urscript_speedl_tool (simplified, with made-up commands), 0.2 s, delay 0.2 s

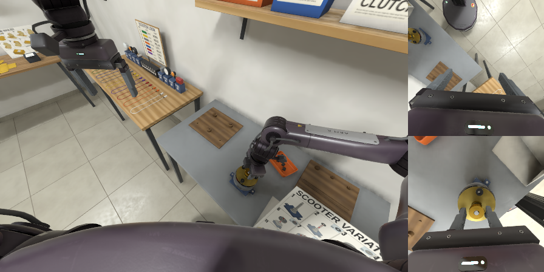R 210 604 252, 0 100 0, -1 0 -100, 45. L -258 229 334, 0 100 0, -100 0 5, 110. Base. Camera 758, 0 79 61, 100 0 0

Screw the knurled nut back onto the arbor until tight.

right: speedl(in_tool([-0.001, 0.000, -0.027, 0.00, 0.00, 0.00]), a=5)
right: rq_move(140)
left: speedl(in_tool([0.000, 0.000, 0.000, 0.00, 0.00, 0.00]), a=5)
left: rq_move(0)
set_base([0.000, 0.000, 0.00])
